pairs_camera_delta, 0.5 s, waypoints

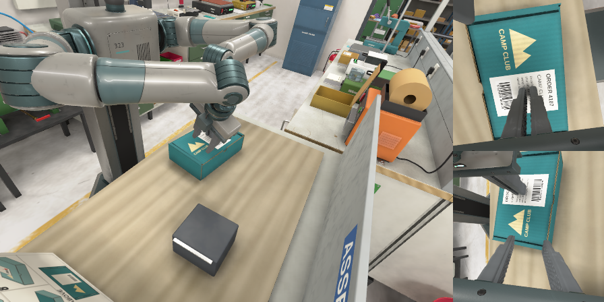R -67 -28 682, -28 40 87, 66 74 -13, 49. L -56 -65 829, -12 76 64, -79 -47 40, 7. Base. Camera 584, 12 -76 -64

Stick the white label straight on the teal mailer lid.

R: position x=-69 y=+15 z=-79 rotation rx=-12.7 ry=-5.2 rz=-3.8 grip=+79 | L: position x=+4 y=-1 z=-5 rotation rx=-0.2 ry=+0.1 rz=-0.1 grip=+2 | base forward=+0 left=+0 turn_left=+0.0
